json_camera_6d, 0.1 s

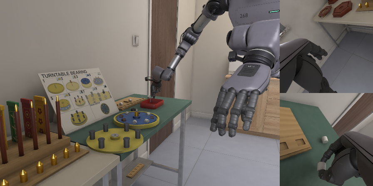R 103 28 1550, -1 98 20, -7 -20 98, 5, tips 14 31 124, 22 60 125, 5 44 72, -11 40 64, -27 38 58. L 213 67 472, -1 98 19, 79 -11 60, 96, tips 15 12 123, 26 -105 124, 5 -106 125, -16 -106 122, -40 -102 103. Base. Camera 360, 1 -98 -19
{"right": {"position": [0.103, 0.028, 1.550], "rotation": [-0.998, 0.008, -0.067, -0.067, -0.197, 0.978], "gripper": 0.005, "thumb": [0.014, 0.031, 0.124], "index": [0.022, 0.060, 0.125], "middle": [0.005, 0.044, 0.072], "ring": [-0.011, 0.040, 0.064], "little": [-0.027, 0.038, 0.058]}, "left": {"position": [0.213, 0.067, 0.472], "rotation": [-0.613, -0.157, 0.775, 0.790, -0.115, 0.602], "gripper": 0.096, "thumb": [0.015, 0.012, 0.123], "index": [0.026, -0.105, 0.124], "middle": [0.005, -0.106, 0.125], "ring": [-0.016, -0.106, 0.122], "little": [-0.040, -0.102, 0.103]}, "base": [0.000, 0.000, 0.000]}

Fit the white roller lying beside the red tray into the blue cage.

{"right": {"position": [0.100, 0.010, 1.542], "rotation": [-0.997, 0.010, -0.077, -0.077, -0.194, 0.978], "gripper": 0.000, "thumb": [0.016, 0.042, 0.121], "index": [0.021, 0.050, 0.122], "middle": [0.005, 0.044, 0.069], "ring": [-0.011, 0.040, 0.061], "little": [-0.027, 0.038, 0.056]}, "left": {"position": [0.212, 0.067, 0.472], "rotation": [-0.613, -0.158, 0.774, 0.790, -0.115, 0.602], "gripper": 0.096, "thumb": [0.015, 0.012, 0.123], "index": [0.026, -0.105, 0.124], "middle": [0.005, -0.106, 0.125], "ring": [-0.016, -0.106, 0.122], "little": [-0.040, -0.102, 0.103]}, "base": [0.000, 0.000, 0.000]}
